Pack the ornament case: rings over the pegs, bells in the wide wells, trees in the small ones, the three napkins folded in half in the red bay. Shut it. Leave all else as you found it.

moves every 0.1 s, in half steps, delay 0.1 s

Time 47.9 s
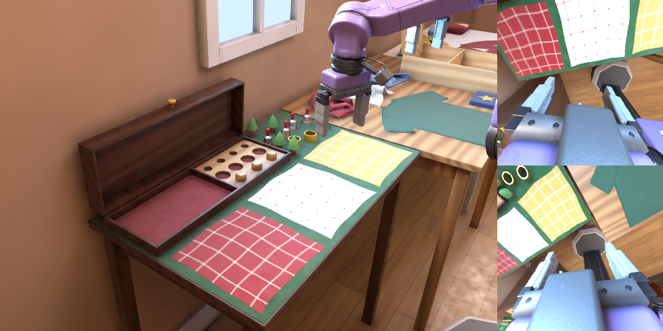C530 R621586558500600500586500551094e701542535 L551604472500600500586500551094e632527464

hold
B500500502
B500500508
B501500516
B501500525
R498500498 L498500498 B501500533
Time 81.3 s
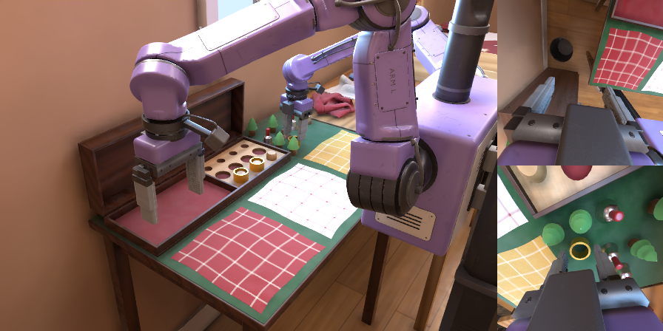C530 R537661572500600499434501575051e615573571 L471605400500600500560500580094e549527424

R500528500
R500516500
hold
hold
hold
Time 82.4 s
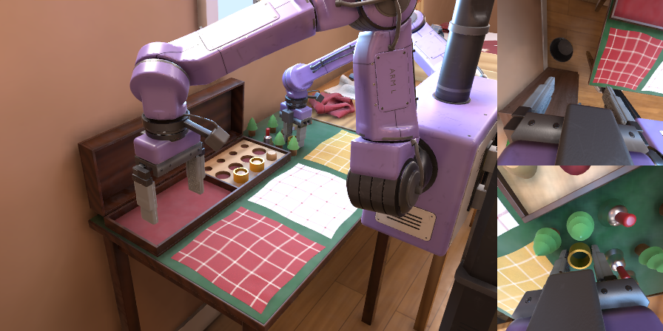C530 R537667572500600500434500575044e613576572 L471604400500600500560500580094e549527423

R500500500500500500496
hold
hold
hold
R500484500500502500500
R500468500500504500500
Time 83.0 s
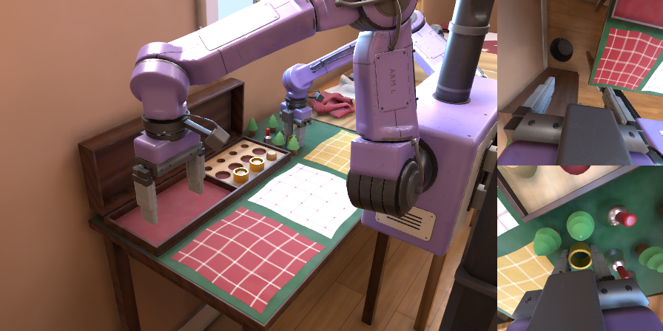C530 R537667572500600500434500575040e613575572 L471604400500600500560500580094e549527423

R500446500500506500500
R502432498500508500500
R500416498500512500500e517466492
R497408494500514500500e515462487
R489418485500520500500e504462484
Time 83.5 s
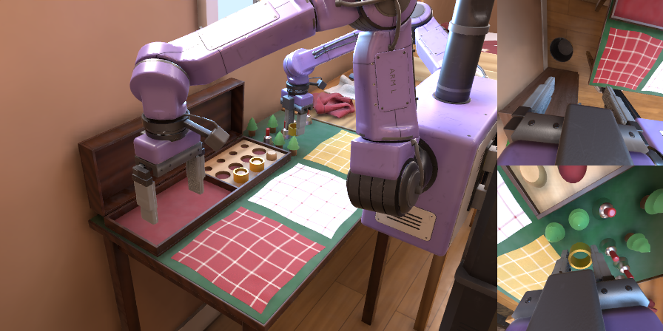C530 R537654572500600500439500579040e616570570 L471604400500600500560500580094e549527424

R482438474500526498500e490464481
R481462470500532498500
R479480470500538500500
R481490472500540500500
R479496470500542500500
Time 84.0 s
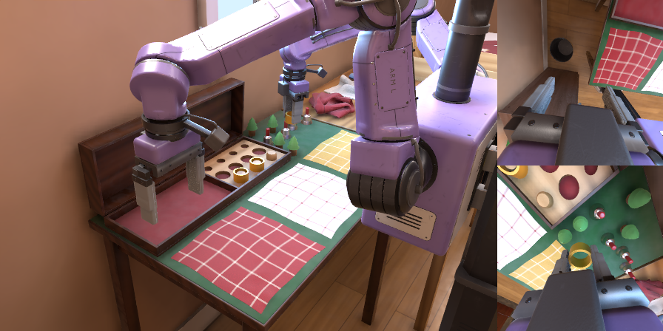C530 R534643567500600500458500591040e614563567 L471604400500600500560500580094e549527424

R477498466500542500500
R476498462500542500500
R476500462500542500500e470486479
R474500461500542500500
R474500461500542502500
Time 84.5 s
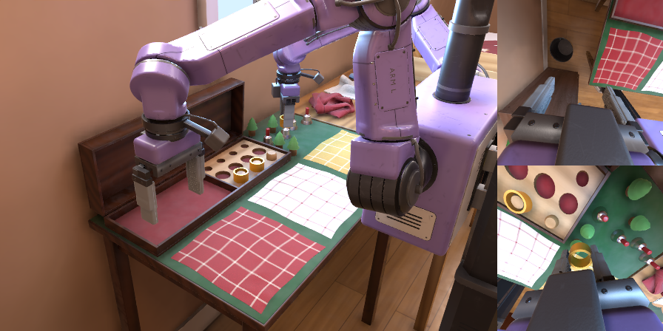C530 R529643559501600500488500599040e608559562 L471604400500600500560500580094e549527424

R474500461500540502500
R474498461498542502500
R476498462498542500500
R477500464500542500500
R479500468500540500500
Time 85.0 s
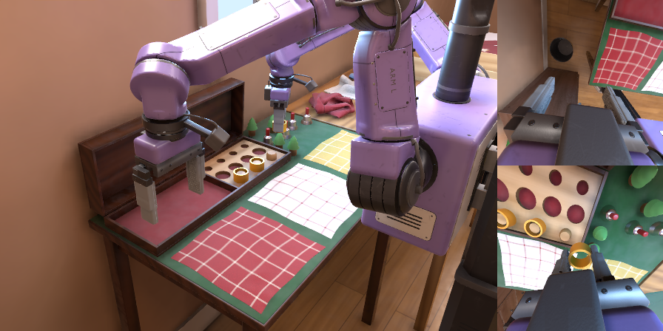C530 R523643550500600500523500597040e600555554 L471604400500600500560500580094e549527424

R482500474500538500500e478492478
R486504481500538500500e482496482
R486518479500534500500
R484534476500532500500
R488546481500528500500
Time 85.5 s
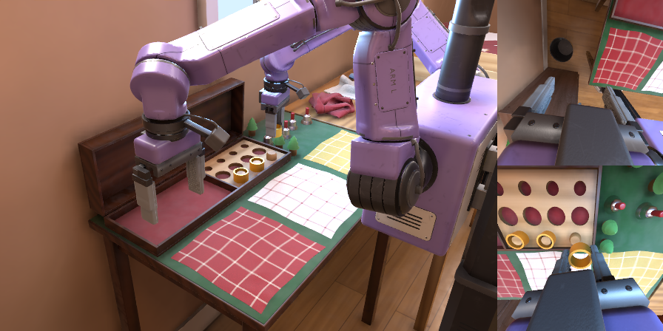C530 R520645546500600500546500589040e596553551 L471604400500600500560500580094e549527424

R493550489500524500500
R498548496500518502500
R500542500500514502500
R500534500
R500528500
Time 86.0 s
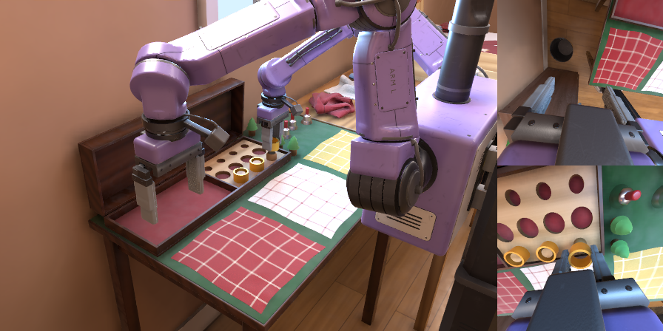C530 R518655544500600500560500580040e590556548 L471604400500600500560500580094e549527424

R500524500
R500520500
R502518500
R502518500
R500520500
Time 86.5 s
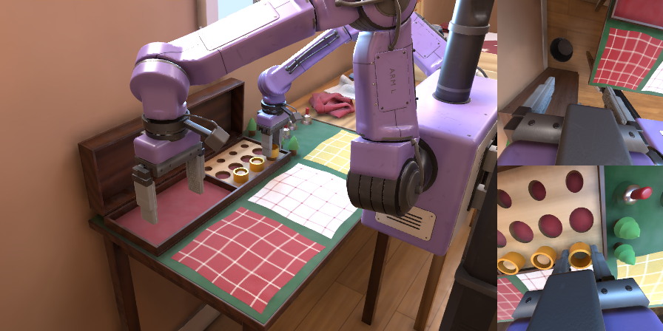C530 R518660544500600500560500580040e588558548 L471604400500600500560500580094e549527424

R500518500
R500512500
hold
hold
hold
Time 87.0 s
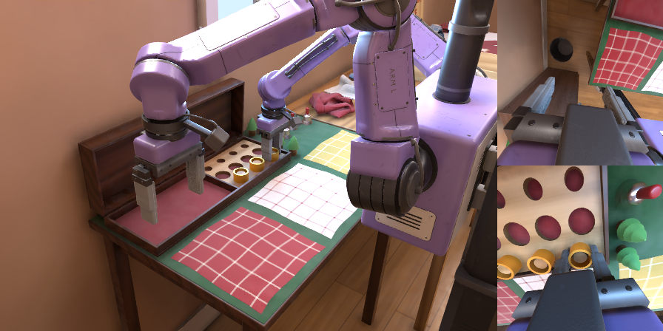C530 R518662544500600500560500580040e587559548 L471604400500600500560500580094e549527424

R500500500500500500510
hold
hold
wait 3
R500486500500500500496e508498505
R500468500e512490505
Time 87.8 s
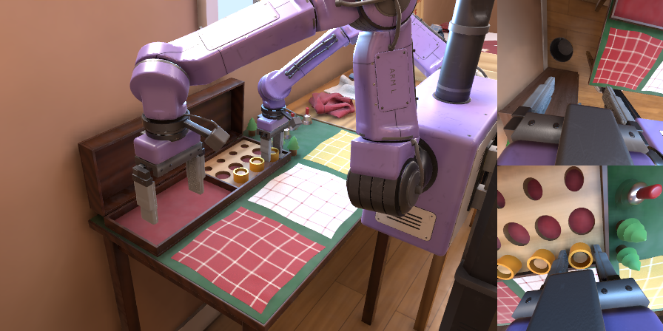C530 R518662544500600500560500580050e587559548 L471604400500600500560500580094e549527424

R500448500
R500436504
R500430524
R497432548
R495450578500500498497
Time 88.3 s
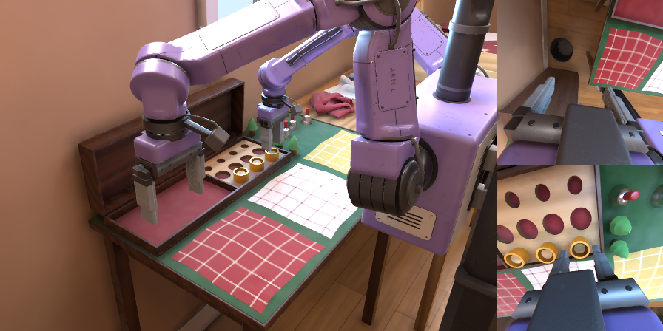C530 R518651546499600500560500580046e592554549 L471604399500600500560500580094e549527424

R495474596
R494494604e507534533
R494502600500500500500
R494516586
R495528572
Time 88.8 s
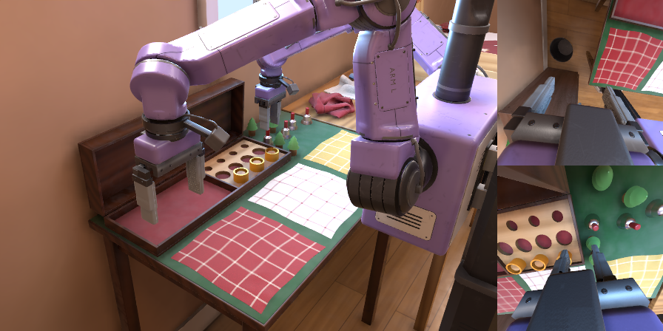C530 R517646564500600500560500580043e594559554 L471604400500600500560500580094e549527424

R497544548
R499550528
R499550512
R500542504
R500534500
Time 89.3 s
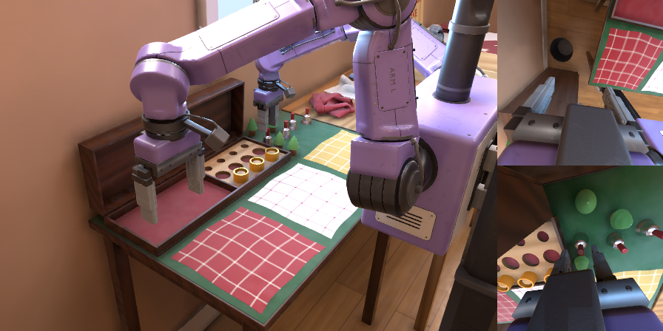C530 R516654574500600500560500580043e591566557 L471604400500600500560500580094e549527424

R500524500
R500516500
hold
hold
hold
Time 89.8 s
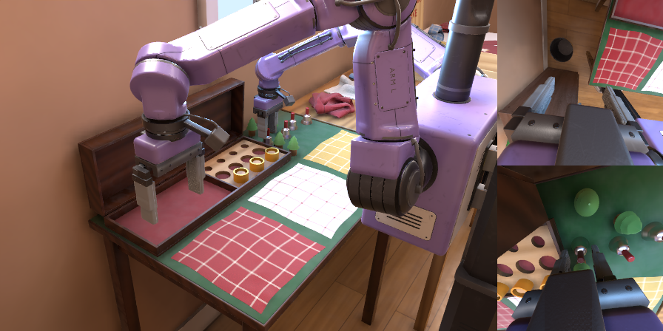C530 R516660574500600500560500580043e590569557 L471604400500600500560500580094e549527424

R500498500500500500496
hold
hold
R500500500500500500496
hold
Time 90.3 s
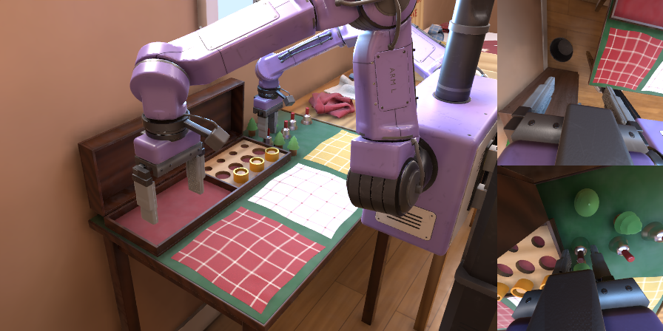C530 R516660574500600500560500580035e590569557 L471604400500600500560500580094e549527424

R500500500500500500496
hold
R500500500500500500496
hold
R502500500500500500496
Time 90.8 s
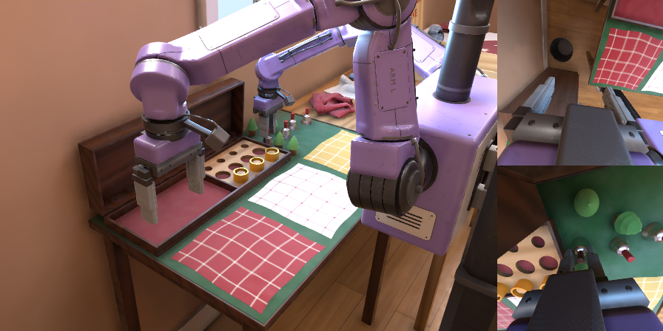C530 R516660574500600500560500580027e590569557 L471604400500600500560500580094e549527424

hold
R500500500500500500496
hold
R500500500500500500496
hold
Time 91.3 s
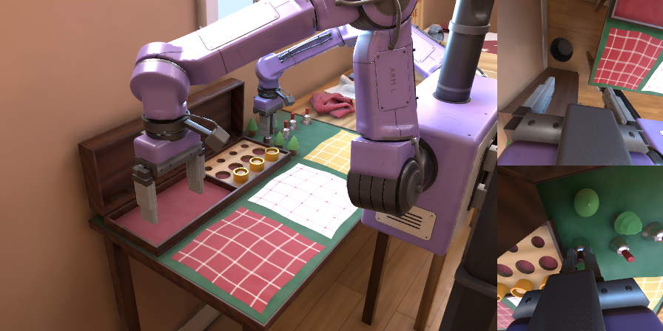C530 R516660574500600500560500580015e590569557 L471604400500600500560500580094e549527424

R500500500500500500496
hold
R500500498500500500497
hold
R500500500500500500497
hold
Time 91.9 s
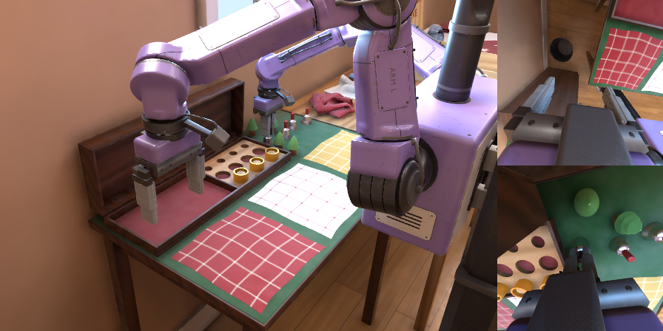C530 R516660574500600500560500580012e590569557 L471604400500600500560500580094e549527424

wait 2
R500484500
R500468500
R500448500e516480500
R500434498
R497420492
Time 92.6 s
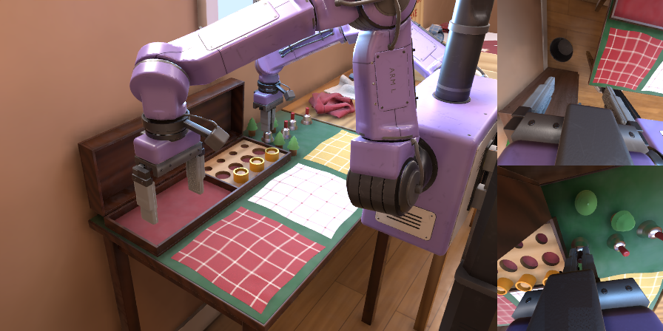C530 R516652574500600500560500580012e592566557 L471604400500600500560500580094e549527424

R490416481
R472432455
R456456430
R444480410e460496460
R441492404
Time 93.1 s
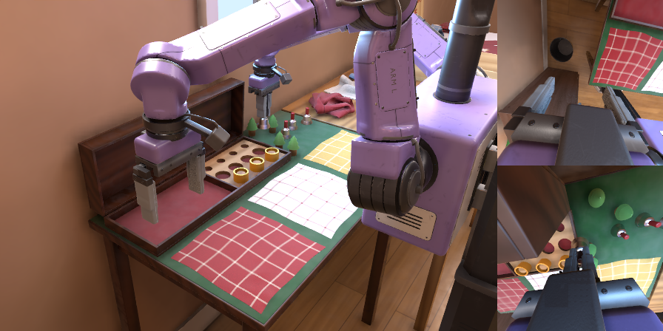C530 R510640564500600500560500580012e589560551 L471604400500600500560500580094e549527424

R439498400
R441500400
R439500400
R441500402
R441500402
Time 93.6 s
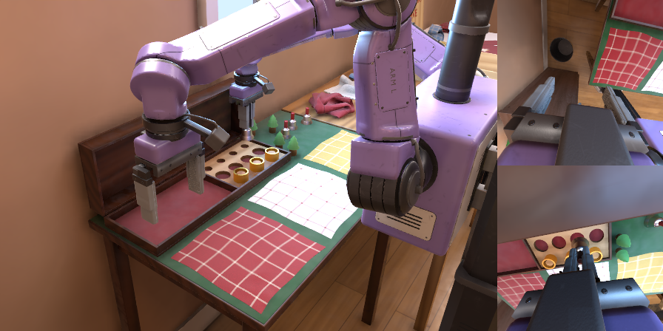C530 R498639544501600500560500580012e580562542 L471604400500600500560500580094e549527424

R443500404e451530445
R444502410
R449506419
R458522432
R469538449
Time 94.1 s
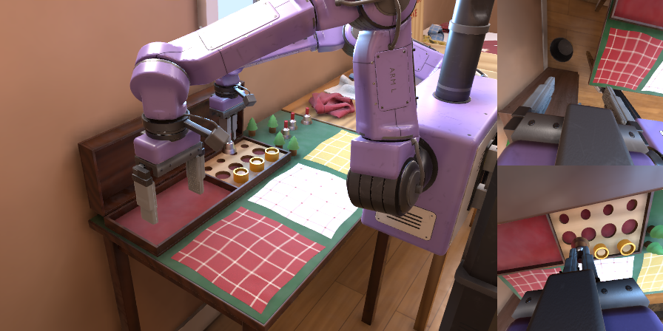C530 R486641524501600500560499580012e568570527 L471604400500600500560500580094e549527424

R481550470
R491552487
R498548496
R500542498
R500532500
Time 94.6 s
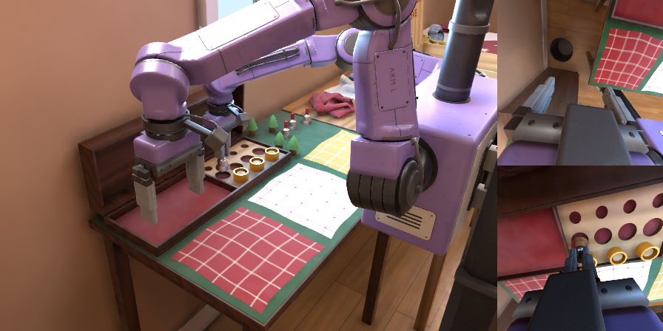C530 R483651520500600500560500580012e565576524 L471604400500600500560500580094e549527424

R500522500
R500512500
hold
hold
hold
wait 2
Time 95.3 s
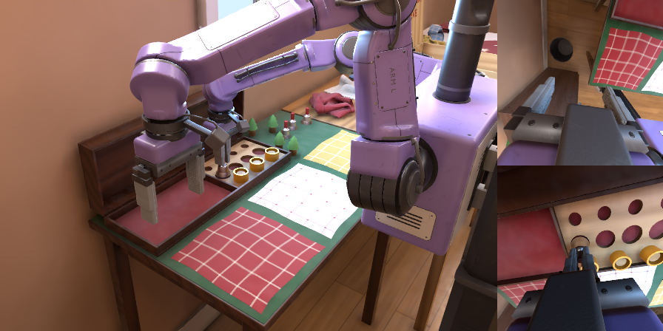C530 R483654520500600500560500580012e564578524 L471604400500600500560500580094e549527424

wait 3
R500504500
R500508500
R500512500
R500514502
R500514502
R502514500
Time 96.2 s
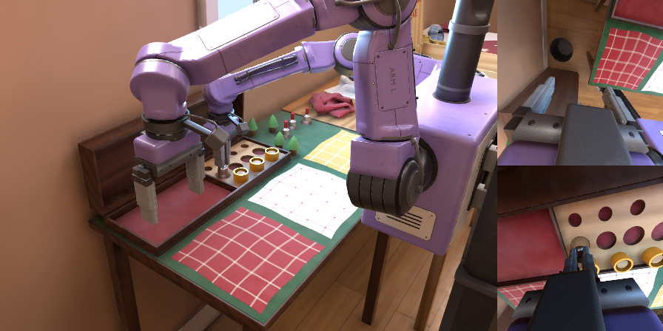C530 R483656520500600500560500580012e564579524 L471604400500600500560500580094e549527424

R502512500
R500510500
R500506502
R500504500
hold
hold
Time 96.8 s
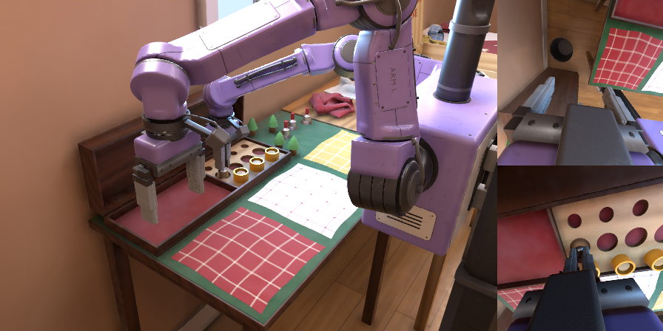C530 R483658520500600500560500580012e564580524 L471604399500600500560500580094e549527424

R500504500500500500516
hold
hold
hold
hold
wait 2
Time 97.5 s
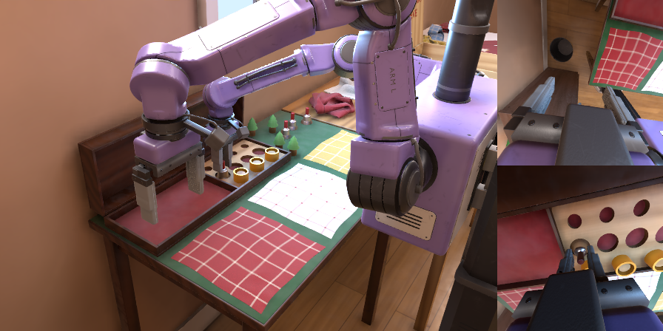C530 R483659520500600500560500580028e564580524 L471604400500600500560500580094e549527424

R500486500
R502470502
R504450504
R511442513
R525448535e527456533
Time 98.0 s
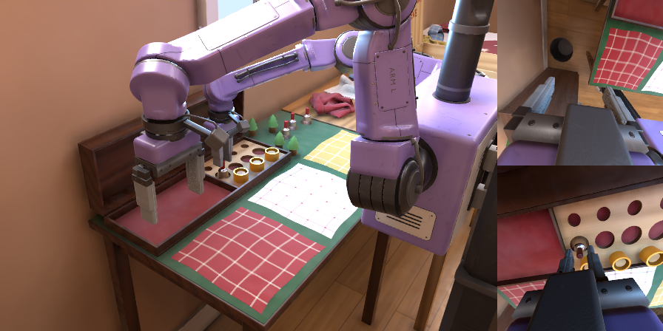C530 R484652521500600500560500580028e565576524 L471604400500600500560500580094e549527424

R543464558e539452552
R557482580e548452565
R564492590e552456567
R568498593
R568500593
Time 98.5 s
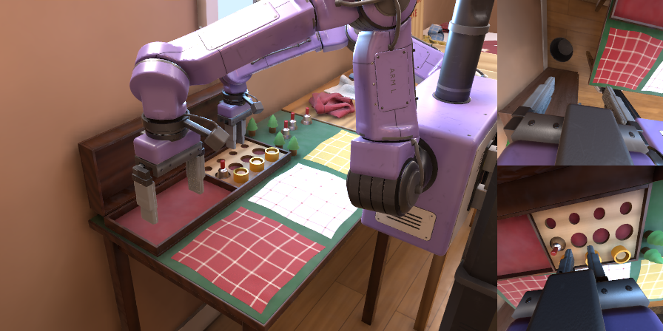C530 R495647536500600500560500580028e575566537 L471604400500600500560500580094e549527423

R568500593
R568500593
R567500595e557486554
R567500595e559492554
R567500595
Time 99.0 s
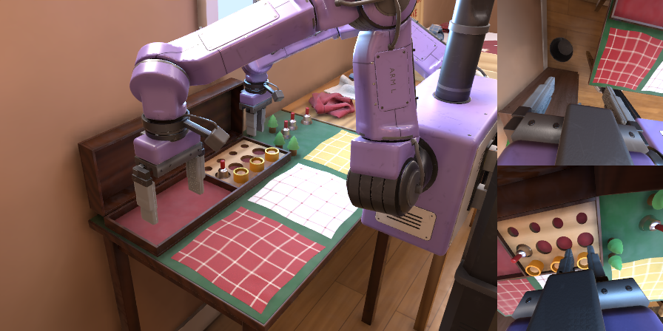C530 R508647555500600500560500580028e584561547 L471604400500600500560500580094e549527423

R568500593
R568500593
R566498591
R564500586e553506537
R558500582
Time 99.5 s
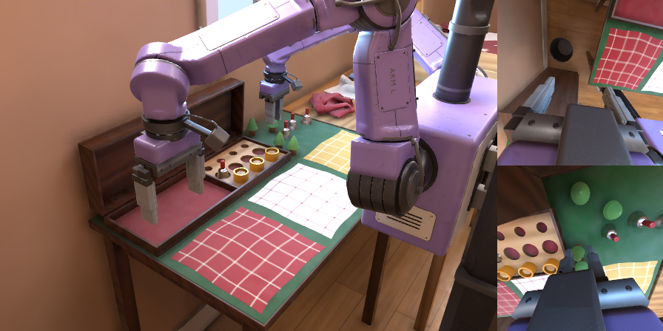C530 R523647577500600500560500580028e599560558 L471604400500600500560500580094e549527423

R551510573
R542520560
R528536541
R516546524
R507548509
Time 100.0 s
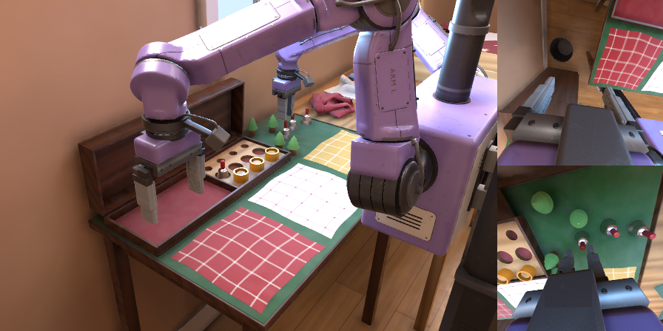C530 R531652588500600500560500580028e604564563 L471604400500600500560500580094e549527423

R502544502
R500534500
R500526500
R500514500
hold
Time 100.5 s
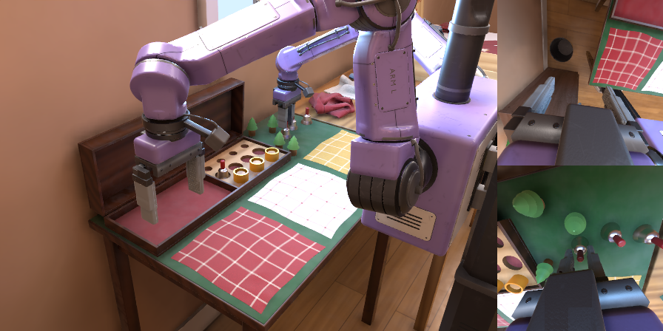C530 R532659589500600500560500580028e602566564 L471604400500600500560500580094e549527423

R500502500
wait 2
R500500500500500500496
hold
R500500500500500500496
hold
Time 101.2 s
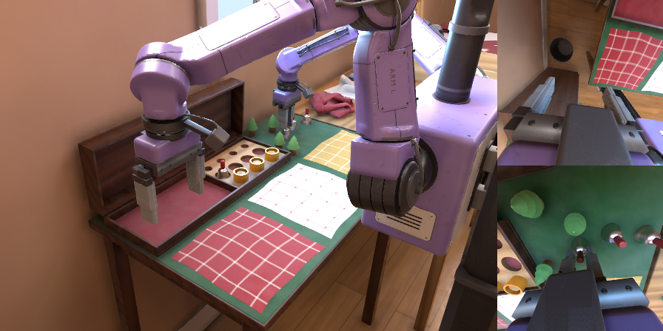C530 R532660589500600500560500580019e602567564 L471604400500600500560500580094e549527423

R500500500500500500496
hold
R500500500500500500496
hold
R500500500500500500497
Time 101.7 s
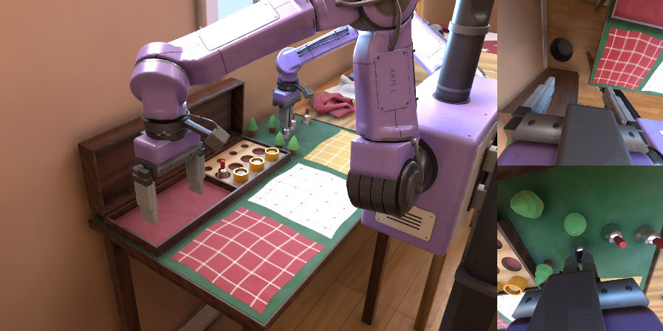C530 R532660589500600500560500580012e602567564 L471604400500600500560500580094e549527423

hold
hold
R500500498500500500497
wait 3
R500484500e510496503
R500466500
R500444500
R500430498
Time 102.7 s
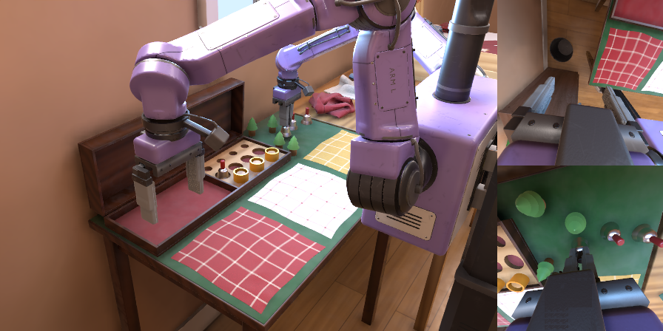C530 R532657589500600500560500580012e603566564 L471604400500600500560500580094e549527424

R493416489
R482412474
R463432448e486472475
R447462425
R434486407
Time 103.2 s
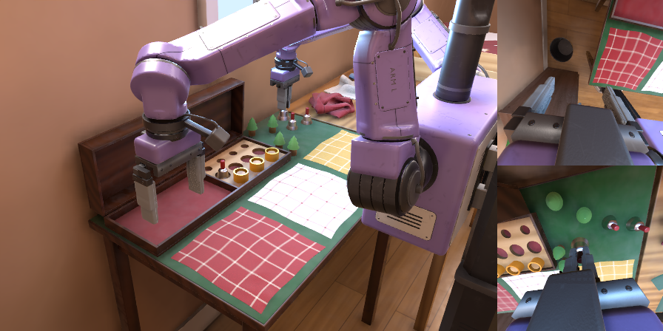C530 R528640583500600500560500580012e604559560 L471604400500600500560500580094e549527424

R431496401
R429500399
R431500399e442502458
R431500401e442508456
R431500401e442510454
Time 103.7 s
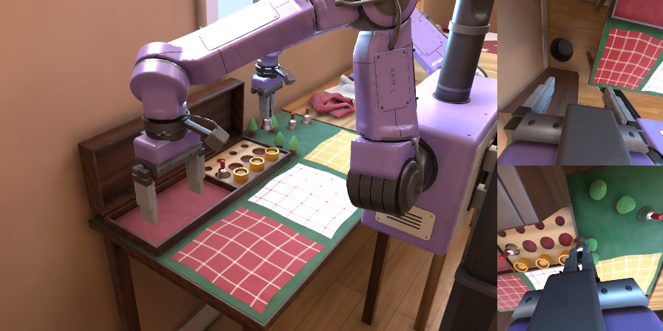C530 R513639562501600500560499580012e593557552 L471604400500600500560500580094e549527424

R431500401e440514450
R431500401
R435500405
R440504414
R449516427
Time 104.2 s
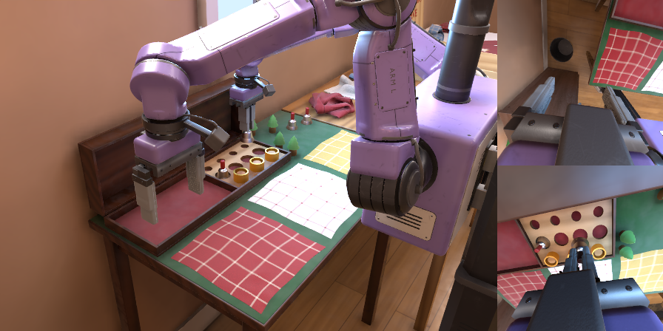C530 R498640541501600500560499580012e580560540 L471604400500600500560500580094e549527424

R459532442
R473546463
R486554481
R495552493
R500546500
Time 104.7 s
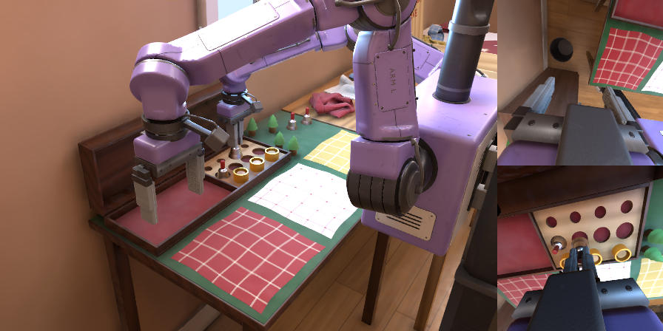C530 R491649531500600500560500580012e571568533 L471604400500600500560500580094e549527424

R502536500
R502524500
R500514500
hold
hold
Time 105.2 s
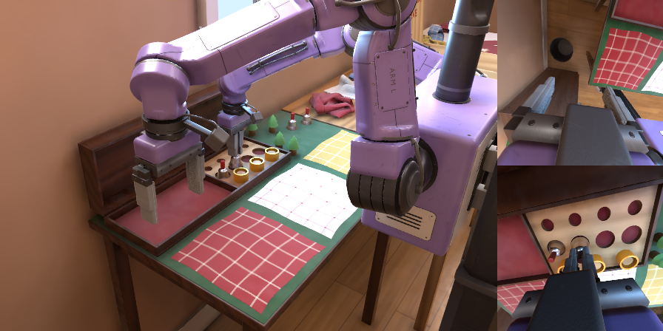C530 R492654531500600500560500580012e570570533 L471604400500600500560500580094e549527424

hold
R502504500
R502510500
R502514500
R500516500e499512506
R500514500
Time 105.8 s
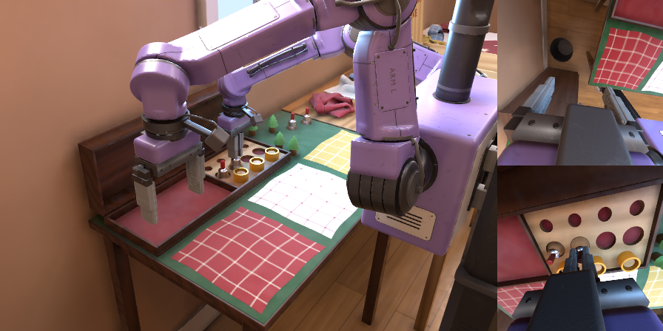C530 R492656531500600500560500580012e570571533 L471604400500600500560500580094e549527424

R500512500
R500508500
hold
hold
hold
R500500500500500500516
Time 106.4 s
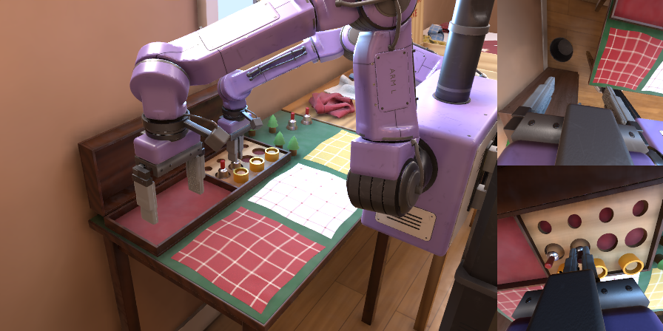C530 R492658531500600500560500580012e570572534 L471604400500600500560500580094e549527423

hold
hold
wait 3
R500486500
R502470500
R505450507
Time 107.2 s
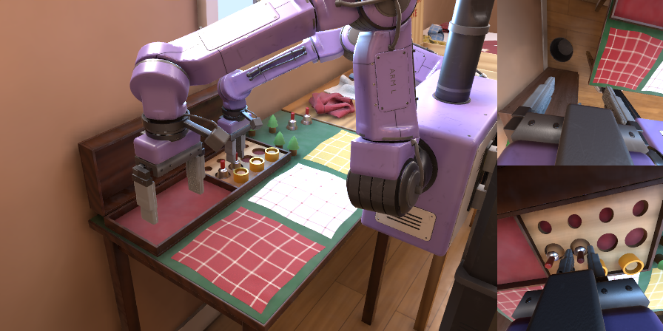C530 R492657531500600500560500580028e570571534 L471604400500600500560500580094e549527423

R512442517
R526450541
R542468566
R556486586
R561494596e553478559
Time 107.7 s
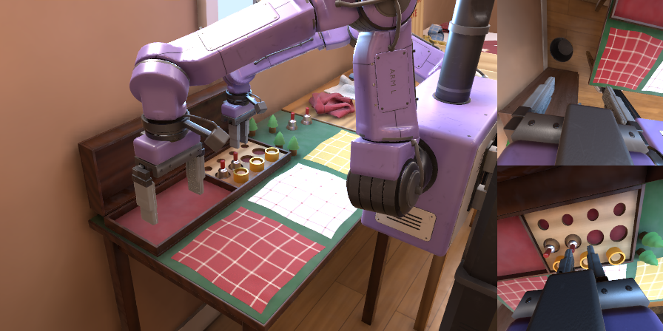C530 R495648537500600500560500580028e575565537 L471605399500600500560500580094e549527423

R563498598e554486561
R565500599
R565500599
R563498598
R563500598
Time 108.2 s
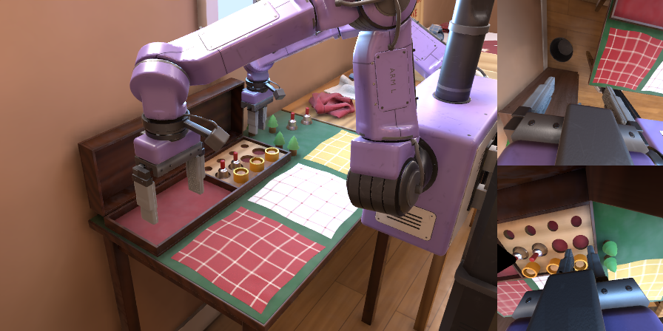C530 R510647560500600500560500580028e589561551 L471604400500600500560500580094e549527423

R563500598e554504545
R565500599
R565500599
R563500598
R563500598
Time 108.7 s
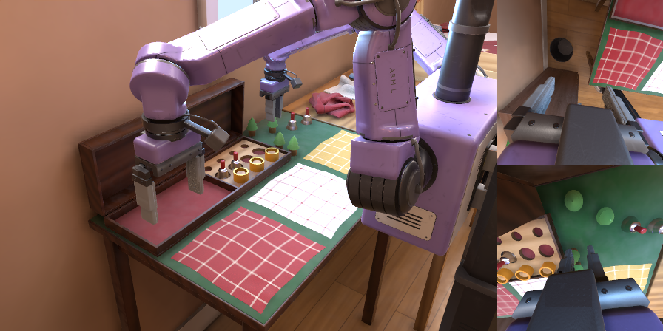C530 R522647579500600500560500580028e598562559 L471604400500600500560500580094e549527423

R559500594
R556502586e540520528
R549508575
R542518564
R530534545
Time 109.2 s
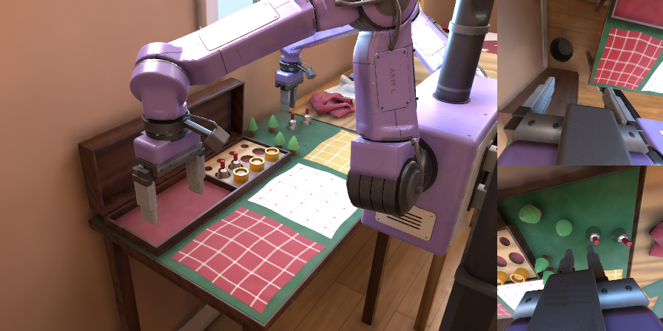C530 R535648600500600500560500580028e607566566 L471604400500600500560500580094e549527423

R518546526
R507548513
R502544504
R500536500
R500528500
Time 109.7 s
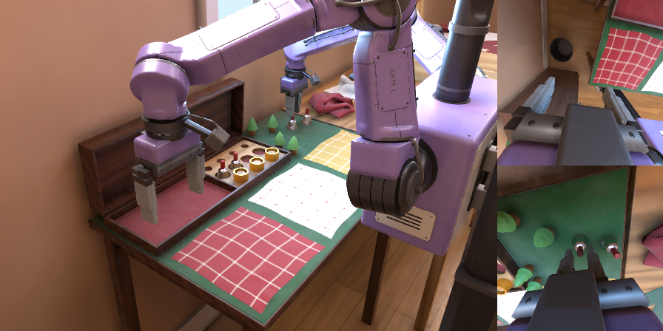C530 R538657605500600500560500580028e606571568 L471604400500600500560500580094e549527423

R500516500
hold
hold
hold
R500500500500500500496
hold
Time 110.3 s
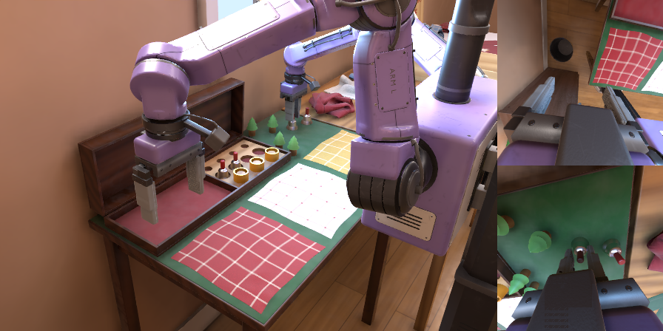C530 R538660605500600500560500580028e606572568 L471604400500600500560500580094e549527423

hold
R500500498500500500496
hold
R500498500500500500496
hold
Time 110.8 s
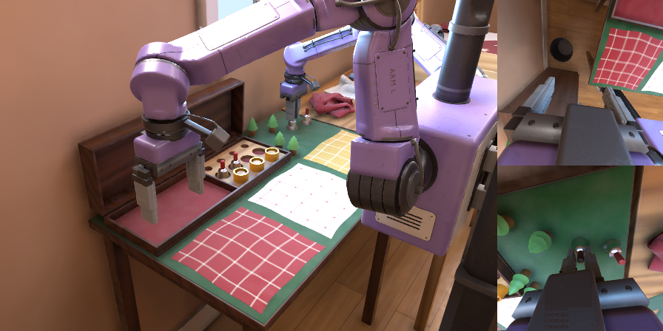C530 R538660605500600500560500580020e606572568 L471604400500600500560500580094e549527423

R500500500500500500496
hold
R500500500500500500497
hold
R500500500500500500497
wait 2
